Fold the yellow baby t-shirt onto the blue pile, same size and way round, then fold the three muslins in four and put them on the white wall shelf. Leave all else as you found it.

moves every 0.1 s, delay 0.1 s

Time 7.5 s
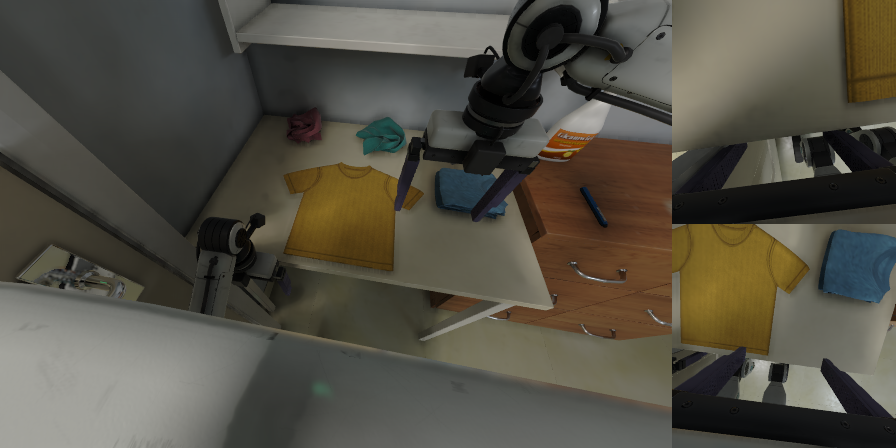C556 R549584312500600500598500482128e613527273 L454652300500600500598500482128e443611230 E510556

hold
E499490
E496465
E492432
E488405
E487392
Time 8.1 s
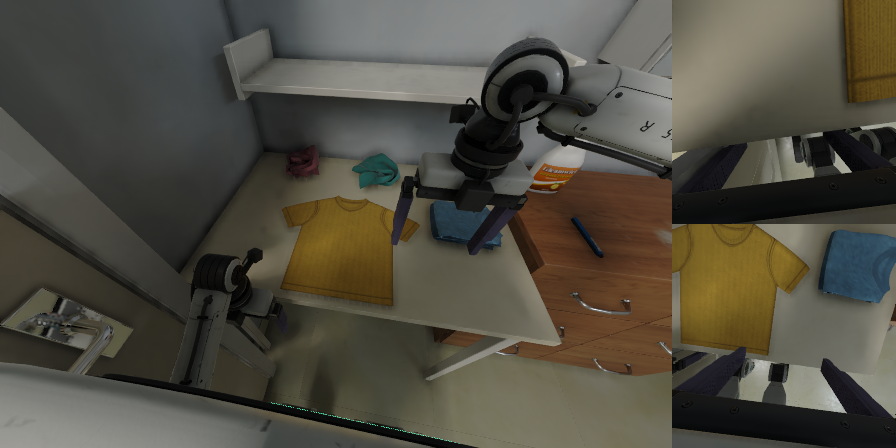C549 R548587311500600500599500484128e612530273 L453655297500600500599500484128e443614228 E509549

E487400
E491425
hold
hold
hold
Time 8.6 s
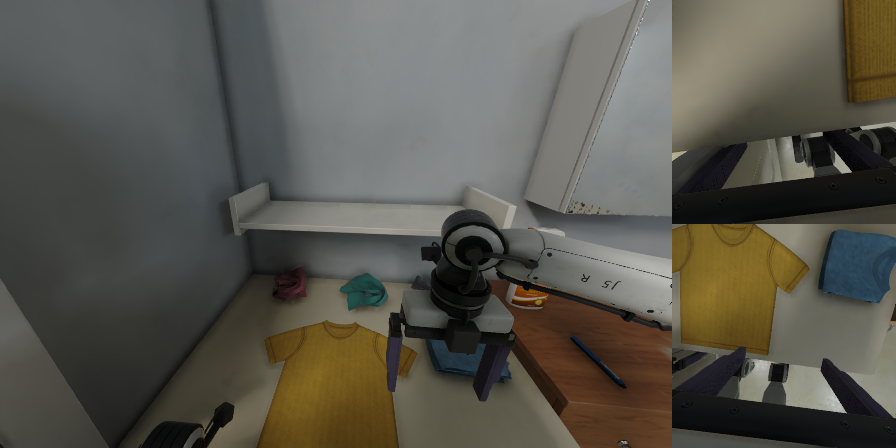C521 R543598311500600500599500490128e609541277 L449666291500600500599500490128e444625221 E506521

hold
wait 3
E506502
E525510
E556521
E589533
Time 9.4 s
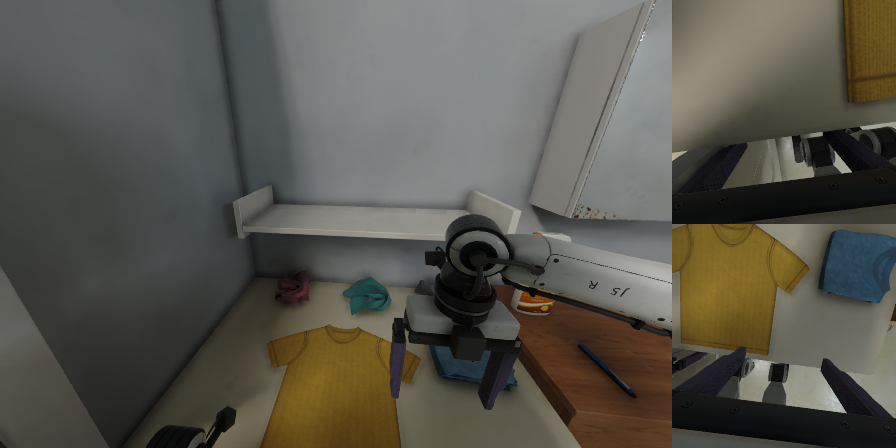C521 R546598310500600500599500487128e611541274 L451665292500600500599500487128e444625223 E508521

E617542
E635549
E641551
E634549
E614541
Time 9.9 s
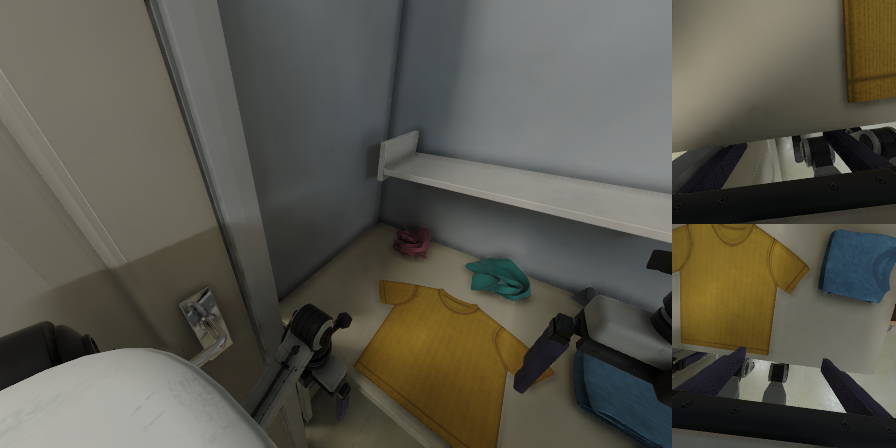C532 R582593276500600500578500438128e619536212 L492661310500600500578500438128e450620254 E539532

E584530
E549517
hold
hold
hold
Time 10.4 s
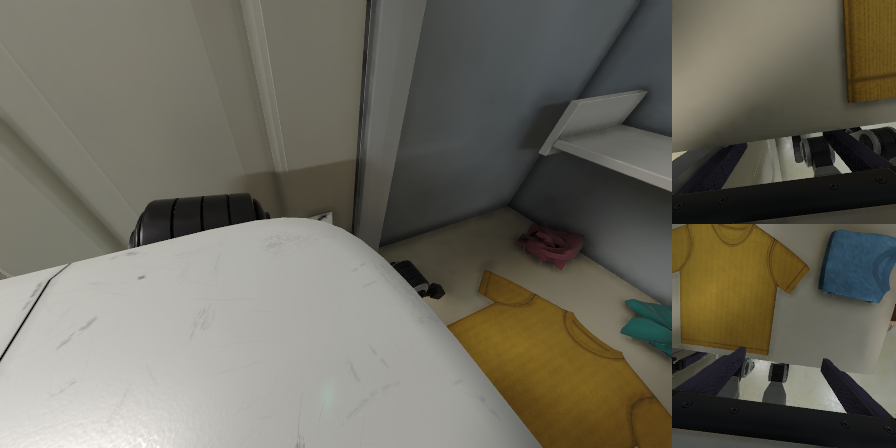C543 R596589232500600500537500407128e596532157 L535657306500600500537500407128e471616278 E568543

hold
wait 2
E498501
E487501
E466502
E440503
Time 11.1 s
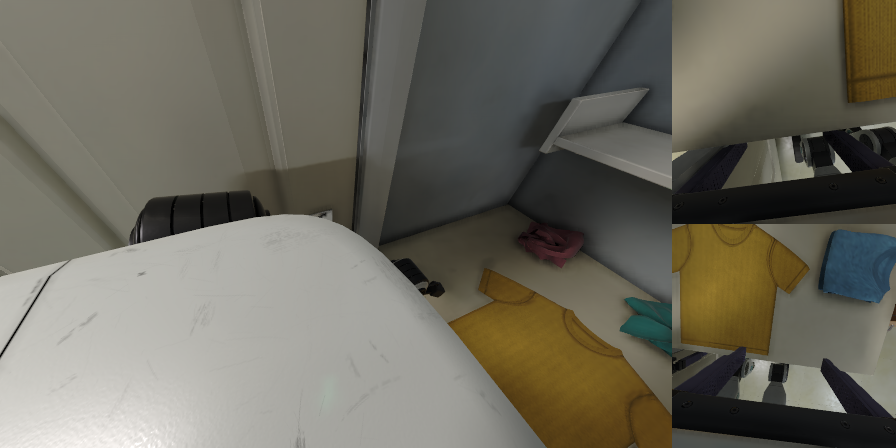C543 R596589232500600500537500407128e597532158 L535657306500600500537500407128e470616278 E568543

E413504
E388505
E366506
E350507
E338508
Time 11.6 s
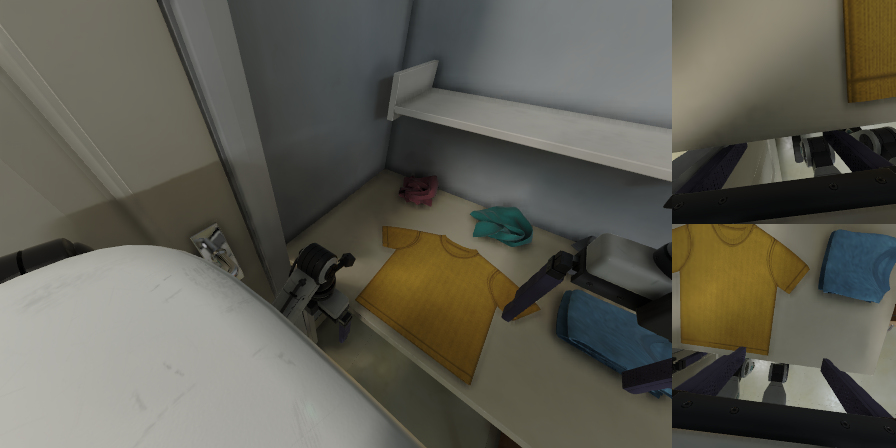C545 R579588283500600500582500442128e620531220 L487656311500600500582500442128e448615253 E535545

E332508
E331508
E336508
E347507
E363506
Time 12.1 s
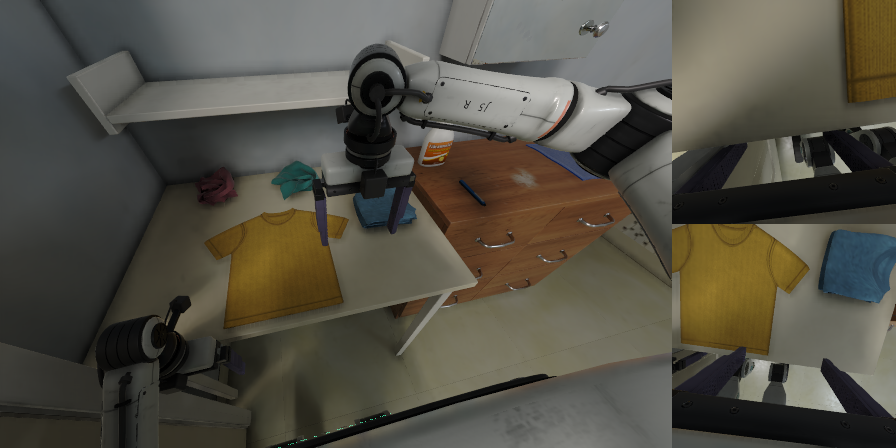C547 R506587323500600500595500530128e580530318 L428655267500600500595500530128e451614201 E482547

E383505
E408504
E436503
E464502
hold
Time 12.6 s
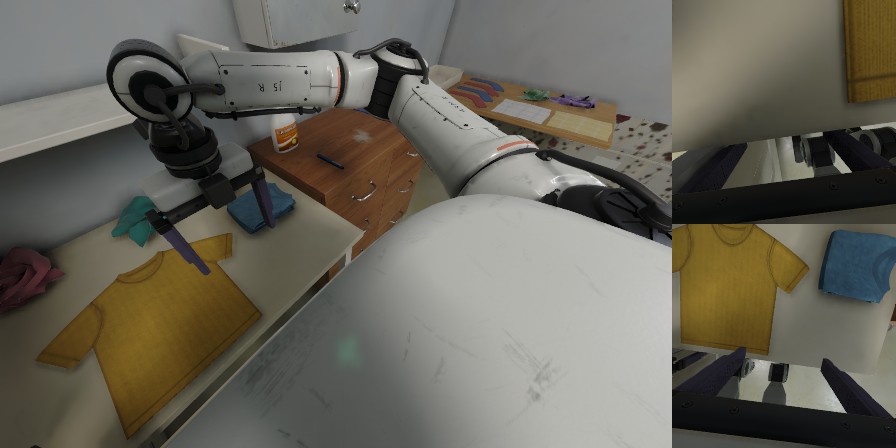C549 R456587311500600500565500576128e522530346 L419655222500600500565500576128e474614178 E450549

hold
hold
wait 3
E497497
E479478
E450449
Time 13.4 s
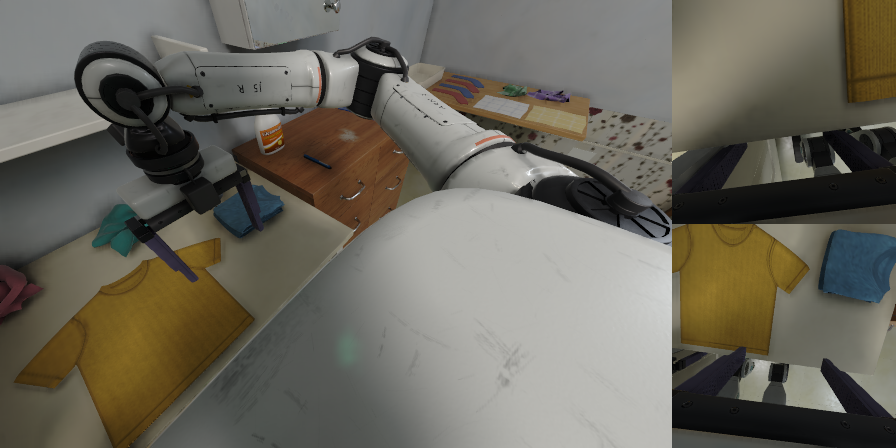C548 R453587308500600500562500579128e517530346 L420655218500600500562500579128e476614176 E448548

E421420
E407405
E415413
E442440
hold
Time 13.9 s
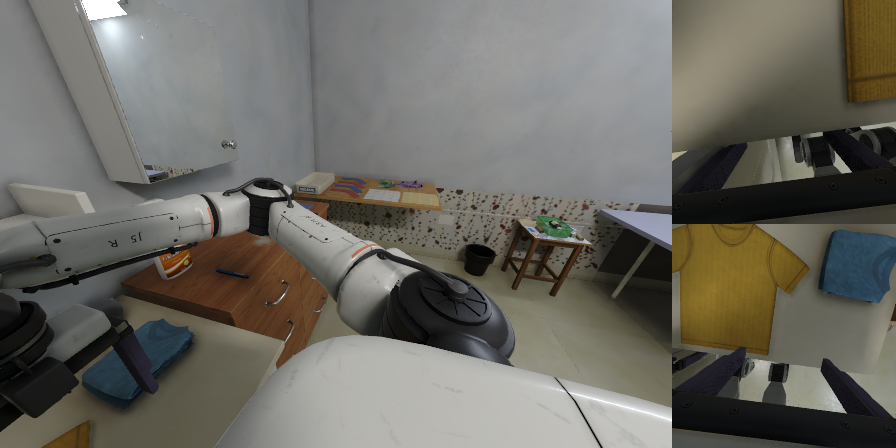C524 R425596279500600500525500597128e469539339 L431664183500600500525500597128e500623167 E424524

hold
hold
hold
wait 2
L504502513500505501500
L508504526500510501500
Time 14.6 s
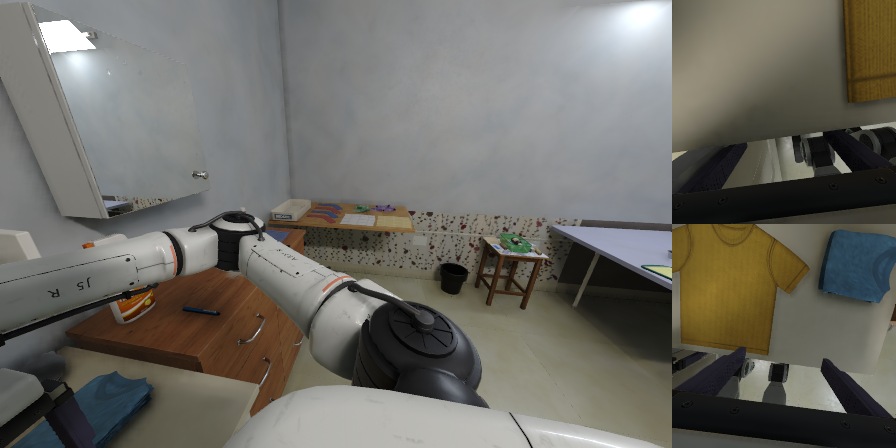C520 R422598273500600500518500598128e461541337 L434666178500600500518500598128e504625167 E420520

L509505531500511501500e506499501
L508505528501510501500e504500497
L506503517501506501500
hold
hold
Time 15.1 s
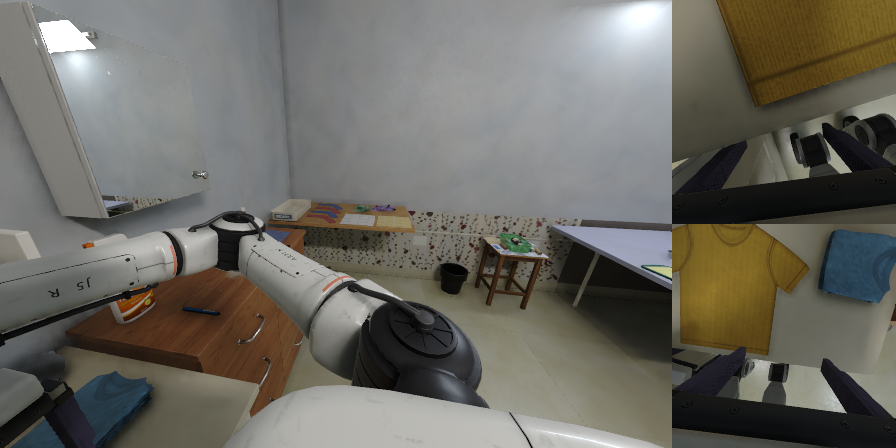C520 R422598273500600500518500598128e461541337 L439668191498600500535501594128e507625167 E420520

hold
L505500515501506500500e496500492
L511500530501512500500e491500484
L513500534500514500500e487500483
L513500531501513500500e486501487
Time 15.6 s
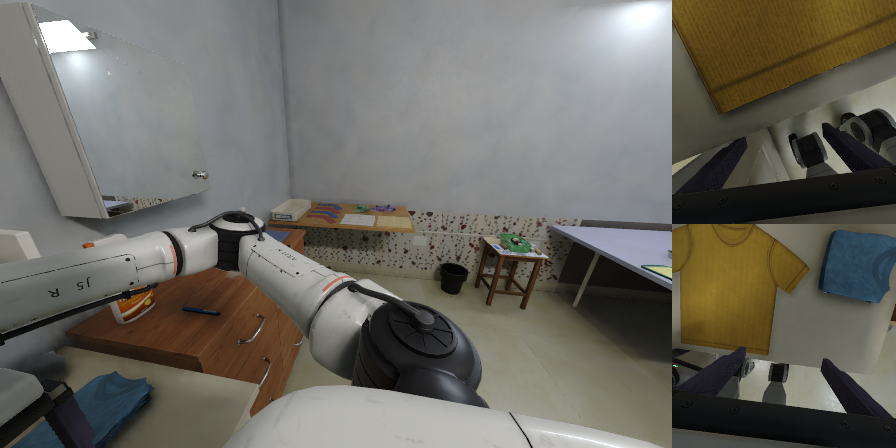C520 R422598273500600500518500598128e461541337 L441668198498600501543500590128e505625164 E420520

L508500519501508500500e491501492
L503500506
hold
hold
E501501
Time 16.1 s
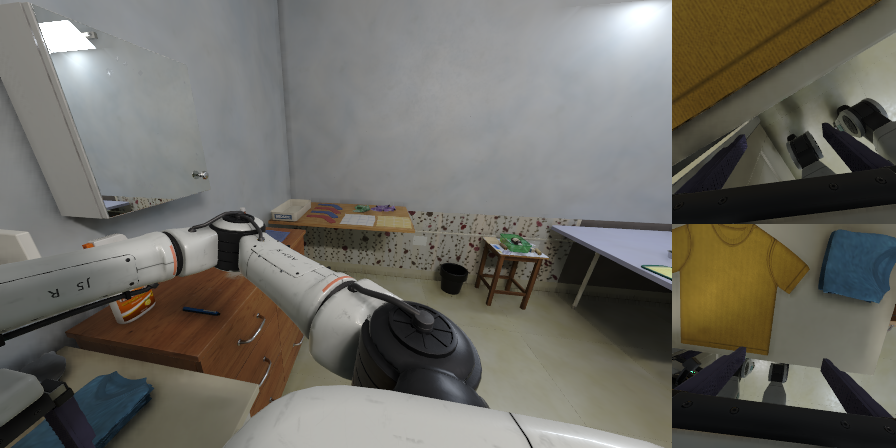C520 R422598273500600500518500598128e461541337 L445668207498600502554500584128e501625160 E420520

E513504
E536510
E566519
E596527
E622534
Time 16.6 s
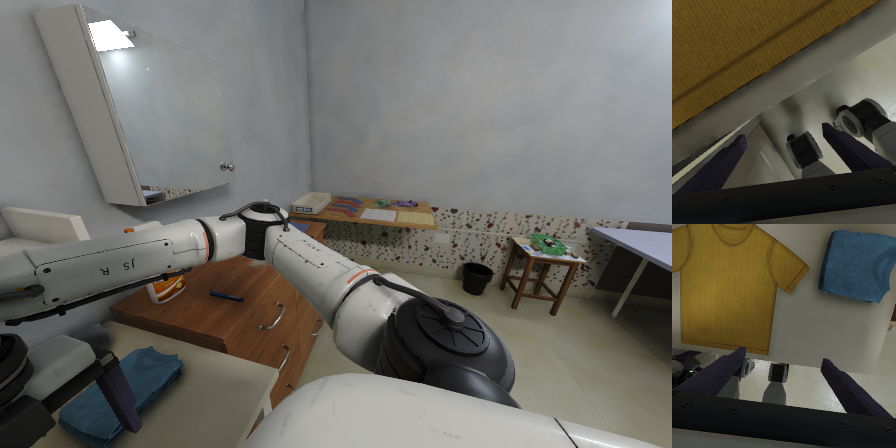C522 R429597284500600500531500595128e476540341 L442667214498600503565499576128e492624161 E428522

E642540
E654544
E658545
E654543
E642540
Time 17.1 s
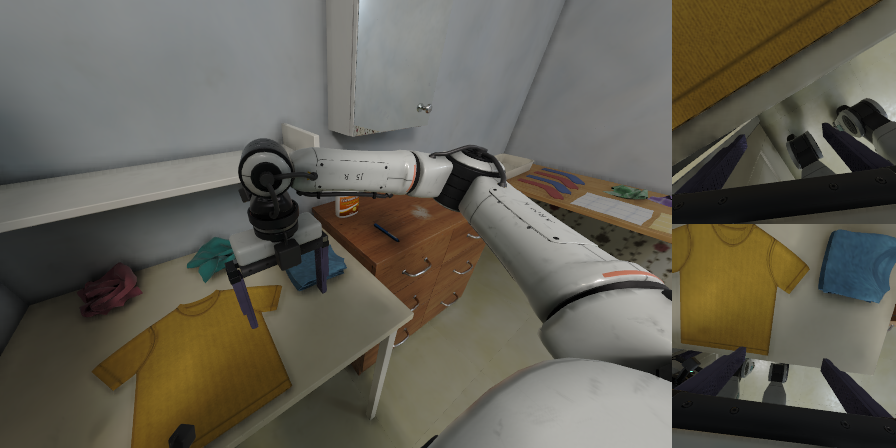C535 R489592320500600500588500547128e563535328 L451662261500600503600499510128e450619188 E472535

E622534
E595527
E564518
hold
hold
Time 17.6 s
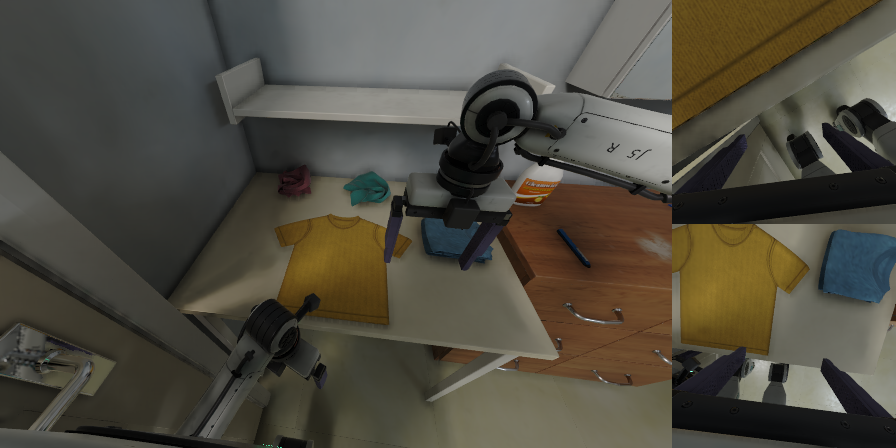C545 R547588311500600500599500485128e612531274 L481658287502600502586499448128e436615229 E509545

hold
hold
hold
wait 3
Le492500507
hold
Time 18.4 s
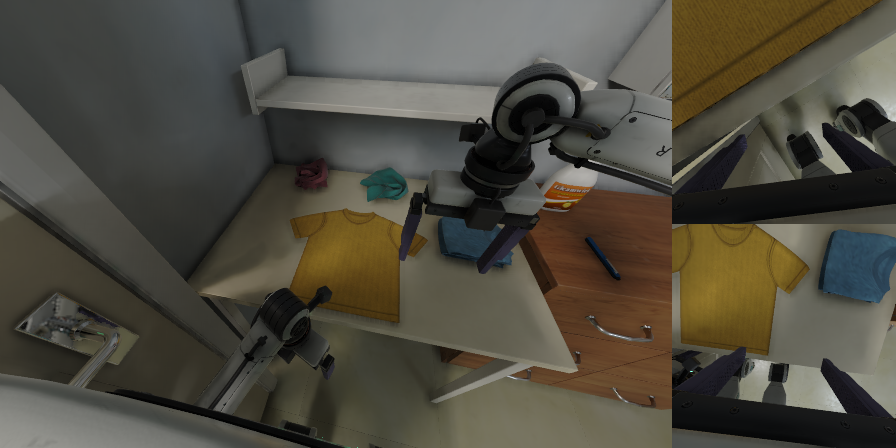C546 R551588309500600500598500480128e614531268 L484658288502600502583499444128e437615232 E512546

L500500500
Le497499502
hold
hold
hold
